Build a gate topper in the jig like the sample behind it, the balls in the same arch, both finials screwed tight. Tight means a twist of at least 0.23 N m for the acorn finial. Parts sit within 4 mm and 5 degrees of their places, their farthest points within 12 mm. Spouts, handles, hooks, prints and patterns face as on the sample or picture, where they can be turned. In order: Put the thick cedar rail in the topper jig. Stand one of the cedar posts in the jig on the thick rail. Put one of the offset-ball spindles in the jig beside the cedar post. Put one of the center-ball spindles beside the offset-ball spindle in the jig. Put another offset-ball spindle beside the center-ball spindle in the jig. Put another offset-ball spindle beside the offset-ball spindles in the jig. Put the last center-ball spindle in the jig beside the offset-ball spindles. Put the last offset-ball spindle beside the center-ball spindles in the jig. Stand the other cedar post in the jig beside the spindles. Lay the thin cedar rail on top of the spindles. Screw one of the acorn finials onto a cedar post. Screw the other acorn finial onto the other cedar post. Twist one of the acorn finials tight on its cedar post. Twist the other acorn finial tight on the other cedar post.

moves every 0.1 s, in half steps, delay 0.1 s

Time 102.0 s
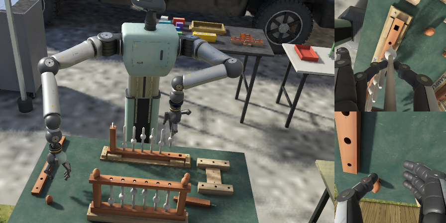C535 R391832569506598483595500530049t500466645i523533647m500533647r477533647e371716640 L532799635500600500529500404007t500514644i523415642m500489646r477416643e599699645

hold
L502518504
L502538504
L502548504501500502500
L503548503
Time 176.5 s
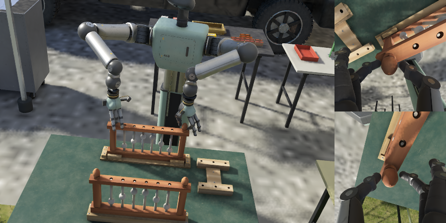C535 R450786637500600500562500421036t500472645i523584643m500526647r477590639e411687692 L549787634500600500407500536036t500528645i523417643m500474646r477417642e612676641

R503498501500380500500i500513492r500509494 L501500502500380500500i500487491r500487492e502518495
R501498502500380500500i500512491r500509493 L502500504500380500500i500488492r500488492
R501498502500380500500i500509492r500507494 L501498502500380500500i500492494r500491493
R501498502500380500500i500506495 L501498502500380500500i500494495r500493495e507518495
R503498501499380498500i500504497e503498497 L501498502500380500500
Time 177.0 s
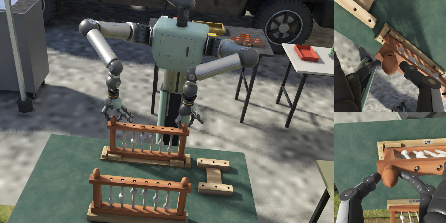C535 R450786637500600500598500521037t500472645i523600631m500526647r477600632e413682691 L549787634500600500427500432036t500528645i523401633m500474646r477400631e614681640

R501498502500380500500r500503497 L501500502500380500500i500496496
R499500503498382501500e499508498 L501500502500380500500i500496496r500499499
R501498502498378501500r500504496 L503498503500378500500
R502498504500380500500 L502498504501382502500e505516498
R503496501500380500500r500503498e502504495 L501498502501382502500
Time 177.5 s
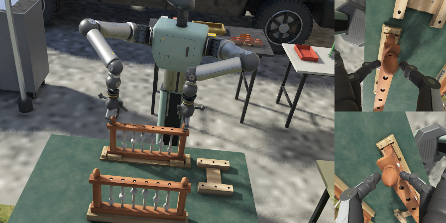C535 R450786637500600500523500597037t500472645i523602629m500526647r477600632e413681692 L549787634500600500530500405036t500528645i523402634m500474646r477398629e616686639

R503498501500380500500 L501500502500380500500e495502498
R501500502500382500500e500508496 L501500502500382500500i500496496e494494501
R501498502500380500500 L501498502500380500500
R500500504500382500500 L502498504500380500500e501512497
R501498502500378500500e499504498 L502500504500378500500e496494500
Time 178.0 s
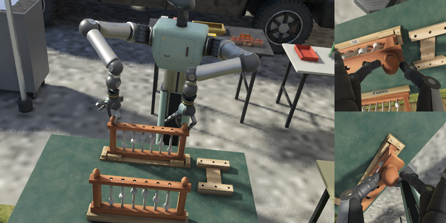C535 R450786637500600500423500563037t500472645i523602629m500526647r477602629e413681691 L549787634501600500599499485036t500528645i523403634m500474646r477397629e616687639

R503498501500380500500 L501498502501380502500e492490501
R502498504500380500500 L501498502501380502500i500496497
R501498502500378500500 L501498502500378500500
R503498503499384498500 L503500503500384500500e503516497
R501498502500414500500 L503498501500412500500i500496496
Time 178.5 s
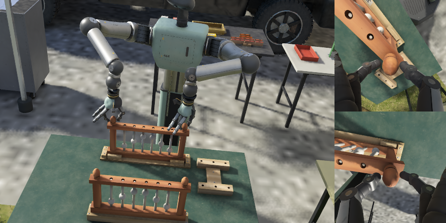C535 R450786637500600500409500460037t500472645i523602629m500526647r477602629e414679691 L549787634501600500558500582036t500528645i523401632m500474646r477397629e616688638

R501498502500446500500 L502500504500442500500
R502498504500474500500 L502500504500472500500i500496497
L501498502i500497498
Li500497497
L499498503500500500500
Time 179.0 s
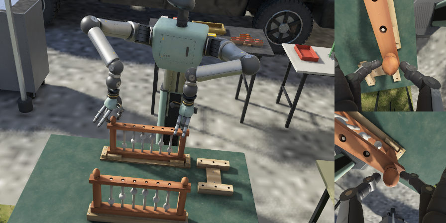C535 R450786637500600500422500437037t500472645i523602629m500526647r477602629e415678691 L549787634501600500534500594036t500528645i523398630m500474646r477397629e617689638

hold
Li500497497
Rt500502500m500498500 Lt500498500i500497497m500501500
R501498502500502500500t500505500m500494500 L502498504500504500500t500495500m500505500
R501498502500506500500 L502500504500506500500
R501500502t500505500m500494500 Lt500495500i500497497m500505500
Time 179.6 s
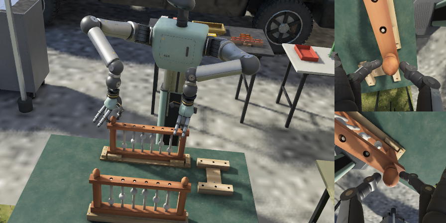C535 R450786637500600500421500438033t500474645i523602629m500525647r477602629e415678691 L549787634501600500535499594033t500526645i523400632m500475646r477397629e616689638

Rt500502500m500499500 Lt500495500m500501500
R502500504t500503499m500493498r500499501 L501500502t500498499m500504499r500501501
R502502504500504500500t500507497i500497503m500487495r500494505 L501502502500504500500t500494498i500499499m500511497r500505504
R501502502500528500500t500510496i500493506m500482493 L501502502500528500500t500491497i500503502m500517494r500506505
R501502502500556500500t500510497i500492506r500494505 L501502502500556500500i500506504r500506505e500492500
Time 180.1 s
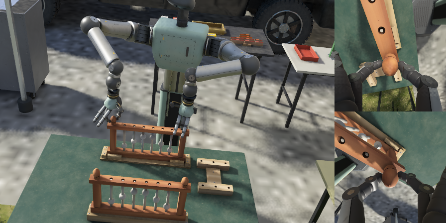C535 R450786637500600500415500447026t500477644i523600632m500521646r477598633e414679691 L548787634501600500543499590026t500523645i523403634m500479646r477401632e616689638

R501500502500586500500i500493506m500484495r500494505 L501502502500588500500t500490497i500506504m500517495r500506505
R501500502500610500500i500494505r500493505 L502500504500610500500i500503502m500516495r500506505e496484502
R501500502500620500500i500493504r500493505 L502500504500618500500r500507505
R501500502500618500500i500495503r500494504 L503502501498618501500i500499499r500507504e493484503
R501500502501618502500i500498501r500494504e497516497 L501500502500620500500
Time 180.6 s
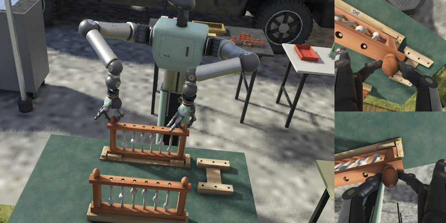C535 R450786637500600500408500539026t500477644i523586642m500520646r477589640e411685692 L548788634501600500599499516026t500523645i523414642m500479646r477411640e615685639

R501500502501622502500 L501500502500622500500r500505503
R501500502500622500500 L501502502500620500500r500507504
R502500504500622500500e495518498 L503502501500622500500e493482503
R501500502500618500500 L501500502500620500500
R501500502500620500500 L501502502500620500500
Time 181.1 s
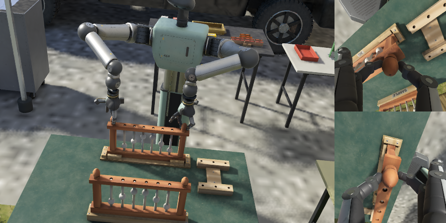C535 R450787637500600500495500600026t500477644i523584643m500520646r477585642e410689692 L549788634501600500557500418026t500523645i523416643m500479646r477419644e613680640

R503500501500622500500e504498494 L501502502500620500500e488484503
R501500502501620502500 L501500502500620500500
R501500502501620502500e504504494 L502502504500622500500
R502500504500618500500e505496496 L502502504500620500500
R501500502500620500500e505494496 L502502504500620500500
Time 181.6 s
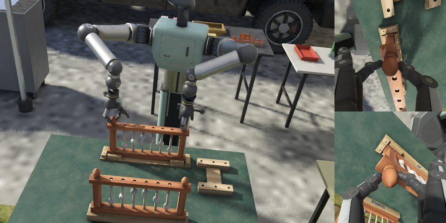C535 R450787637500600500588501548026t500477644i523584643m500520646r477585642e410689692 L549788634501600500450501413025t500523645i523416643m500479646r477419644e610675641

R501500502500622500500 L501502502498620501500
R503500501500620500500e503502497 L501502502500620500500e499502498
R501500502500622500500e505496496 L501502502500622500500
R501500502500622500500 L501502502500622500500
R501500502500620500500e503502497 L501502502500620500500e501508497
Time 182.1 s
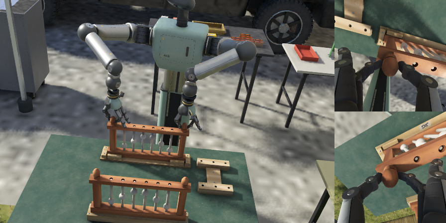C535 R450787637500600500581500441026t500477644i523584643m500520646r477585642e410690692 L549788634501600500400501508026t500523645i523416643m500479646r477419644e609672642

R501500502500618500500e505494496 L501502502500620500500
R501500502500620500500 L503502501500620500500e499502498
R501500502500622500500 L503502503500620500500e503508497
R501500502500618500500 L502500504500618500500
R501500502500596500500e497512499 L501502502500602500500
